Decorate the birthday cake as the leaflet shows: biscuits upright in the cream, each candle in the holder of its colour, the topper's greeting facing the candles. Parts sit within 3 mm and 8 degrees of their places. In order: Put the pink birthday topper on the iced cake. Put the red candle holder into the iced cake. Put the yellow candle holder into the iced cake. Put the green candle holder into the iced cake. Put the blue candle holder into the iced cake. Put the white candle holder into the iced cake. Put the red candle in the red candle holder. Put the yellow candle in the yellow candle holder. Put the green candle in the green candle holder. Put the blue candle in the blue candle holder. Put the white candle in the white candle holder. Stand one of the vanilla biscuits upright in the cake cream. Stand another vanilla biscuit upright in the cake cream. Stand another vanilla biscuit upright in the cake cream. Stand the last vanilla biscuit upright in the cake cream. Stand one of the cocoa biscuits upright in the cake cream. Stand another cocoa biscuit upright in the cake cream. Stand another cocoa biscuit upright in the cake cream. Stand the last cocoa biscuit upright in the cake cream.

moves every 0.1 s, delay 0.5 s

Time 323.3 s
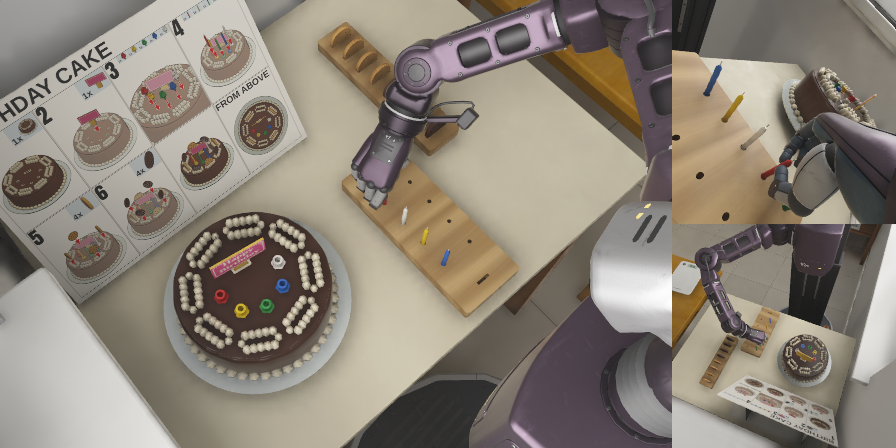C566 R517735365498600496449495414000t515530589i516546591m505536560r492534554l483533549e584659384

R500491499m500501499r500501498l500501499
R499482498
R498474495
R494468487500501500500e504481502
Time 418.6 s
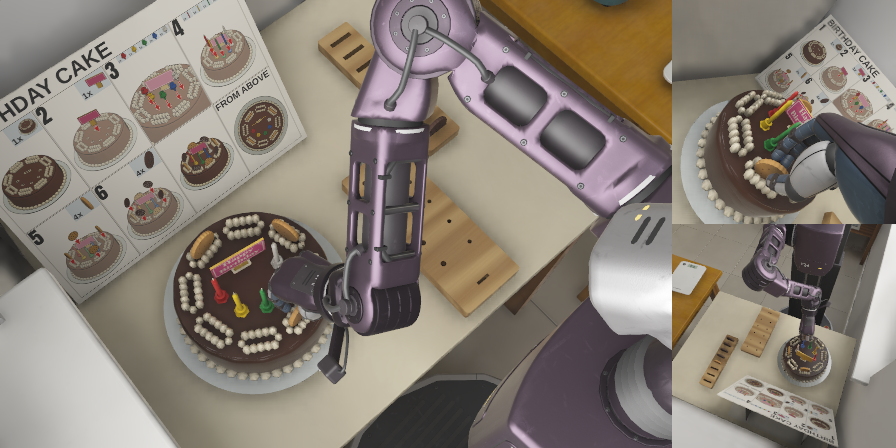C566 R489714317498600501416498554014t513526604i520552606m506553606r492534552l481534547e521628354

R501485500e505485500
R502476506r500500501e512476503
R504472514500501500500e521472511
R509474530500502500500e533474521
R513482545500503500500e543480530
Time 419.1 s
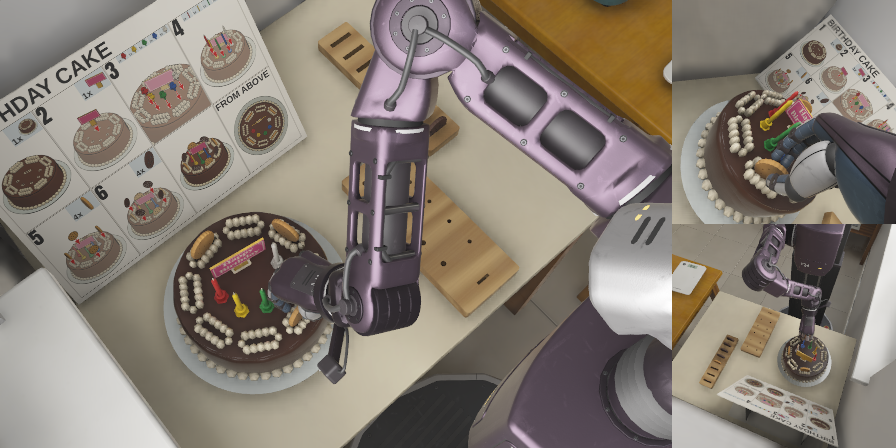C566 R489714317498600501416498554014t513526605i520552606m506553606r492533554l482533550e521628354

R516491556500504500500e550487535
R517499559500504500500e554501538
R517504560500505500500e560518541
R517508560500505500500e566531541
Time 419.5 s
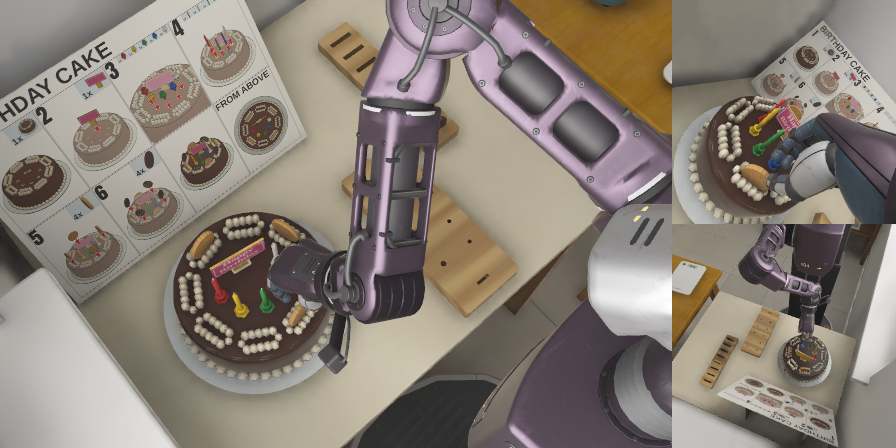C566 R490707319498600501416498554014t513526605i520552606m506553606r492533555l482533550e525621356

R517510560500506500500e567539535
R517512560501506500500e564540526
R517513559501507500500e558540517
R517514559501506500500e553535510
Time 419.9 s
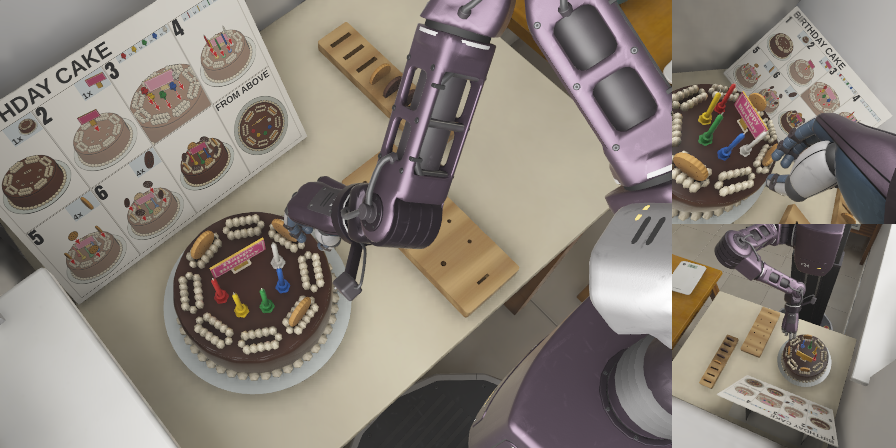C566 R496703341498600501419498558014t513526605i520552606m506553606r492533556l482533550e548618372

R517514559500506500500e547529505
R517516560500506500500e536523501
R517517559500506500500e526515499
R516517558501506500500
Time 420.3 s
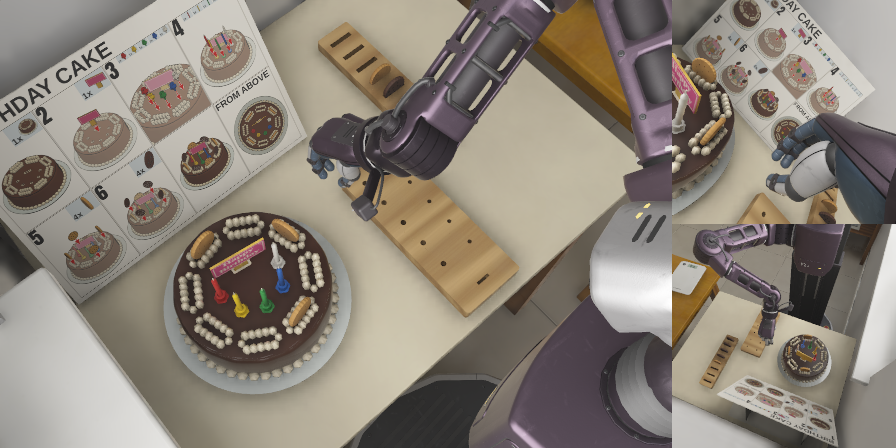C566 R502707363498600501423498564014t513526605i520552606m506553606r492533556l482533550e572632383

R515516558501505500500e516512499
R516517558501505500500
R516518555
R514518549501502500500
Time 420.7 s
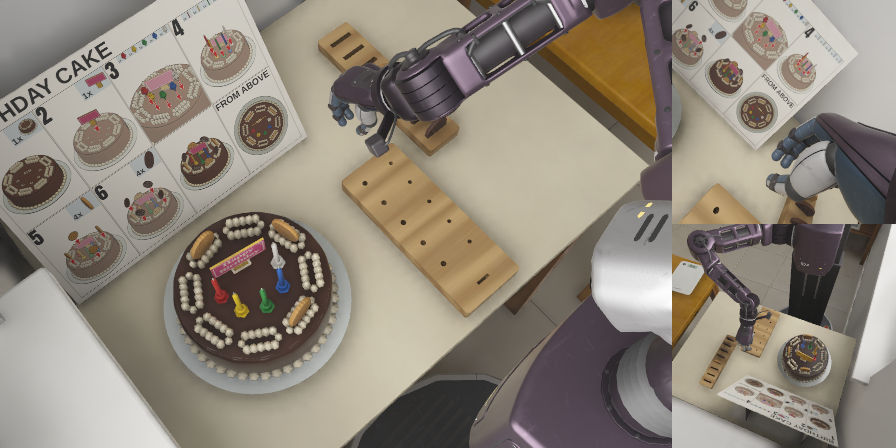C566 R508713386499600501428499570014t513526605i520552606m506553606r492533556l482533550e586641385

R510516535
R506514523
R502511510500501501500
R501508503
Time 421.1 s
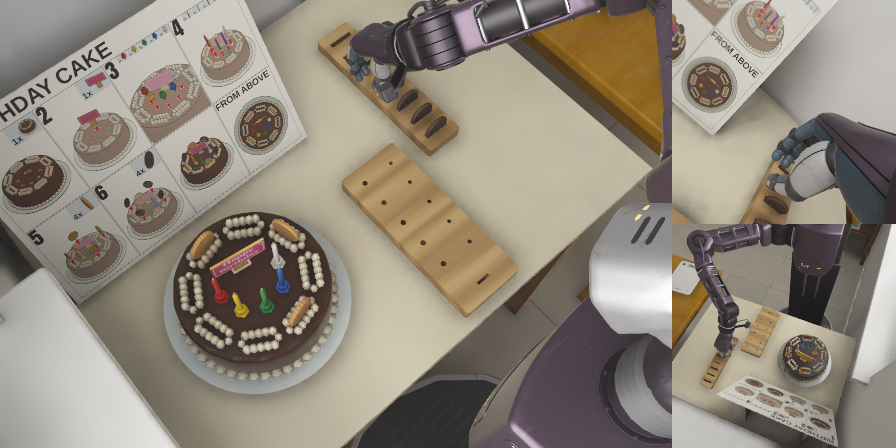C566 R514719408499600501433499574014t513526605i520552606m506553606r492533556l482533550e590645384

R500504499
hold
hold
hold
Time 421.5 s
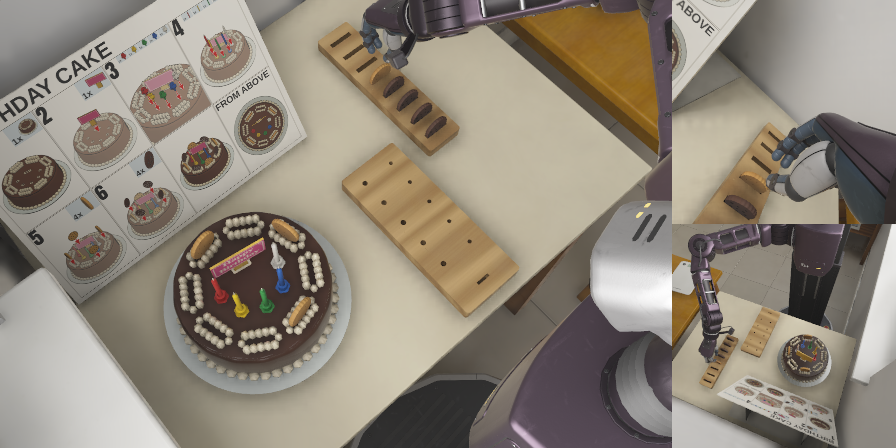C566 R517725420499600501434499575014t513526605i520552606m506553606r492533556l482533550e589647384

hold
R500503498
R499507498
R499512498501500499500
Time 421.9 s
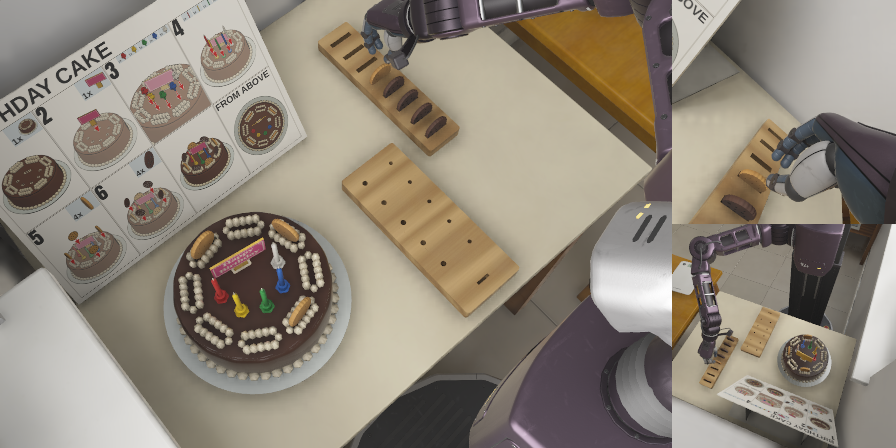C566 R517727421498600501434498576014t513526605i520552606m506553606r492533556l482533550e588649384

R499514498
R500516498
R500517499
R500515499
R500511499
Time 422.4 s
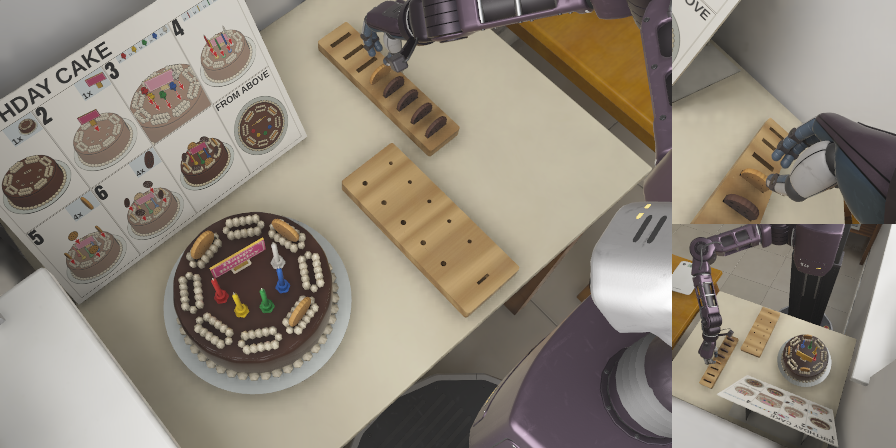C566 R517729421498600501434498576014t513526605i520552606m506553606r492533556l482533550e588649384

R500506499
hold
hold
hold
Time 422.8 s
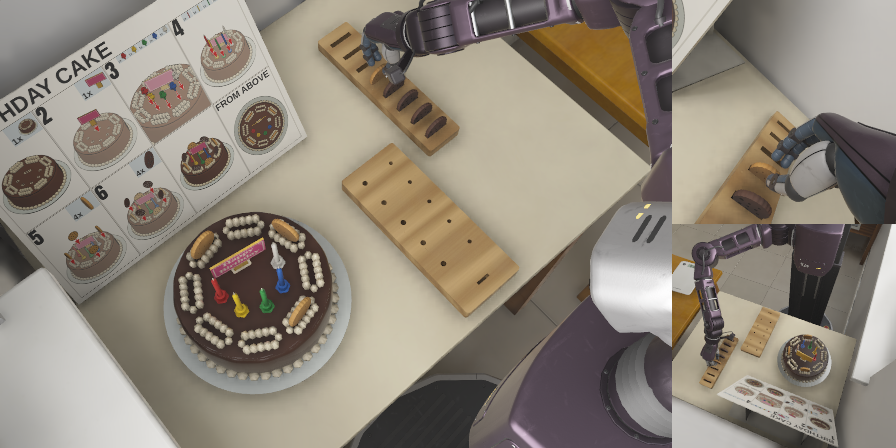C566 R517735421499600502434498576014t513526605i520552606m506553606r492533556l482533550e586653384

Rt500505500i500494500m500494500
hold
Rt500505500i500493500m500494500
Rt500505500i500493500m500494500
Rt500502499i499498499m499498499
Rt501507497i499497498m499497498r500500499l500500499
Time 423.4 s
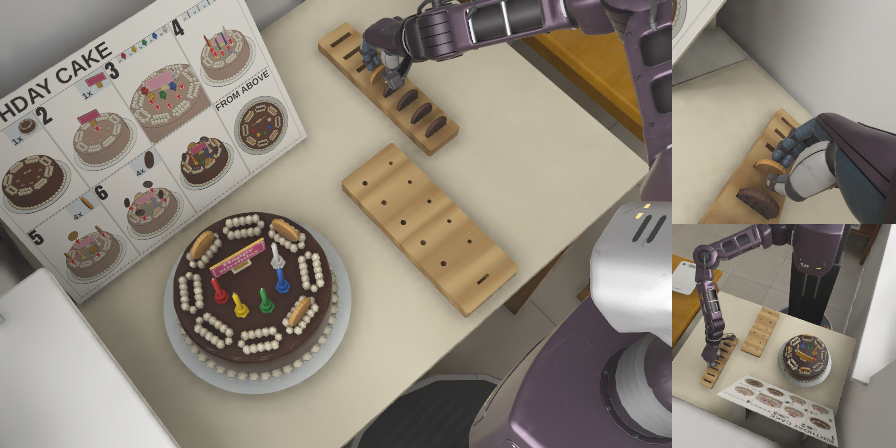C566 R517738421499600502434498575014t513526605i520552606m506553606r492533556l482533550e585655384

Rt501510496r500500497l500500498
Ri499496499m500496498
Rr500500497l501500498
Rt501508498i499495498l501500498
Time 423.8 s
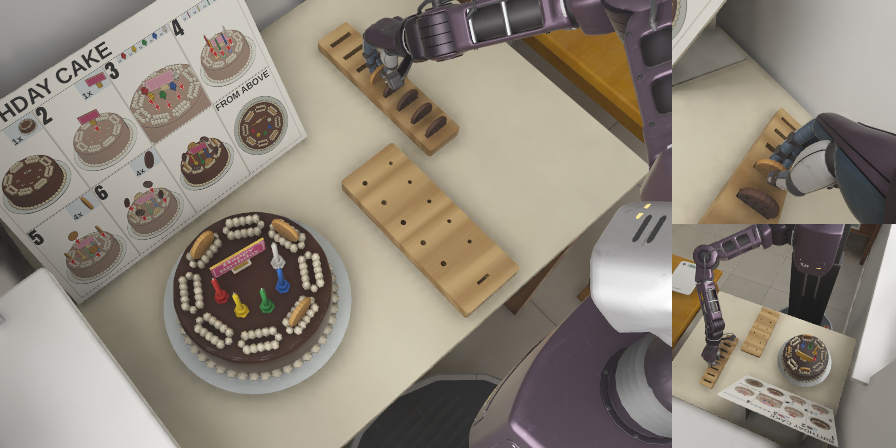C566 R517737421499600502434498576003t513530605i521546606m506546606r492533556l482533550e585655384

hold
Rr500500498l500500498
hold
R500498499
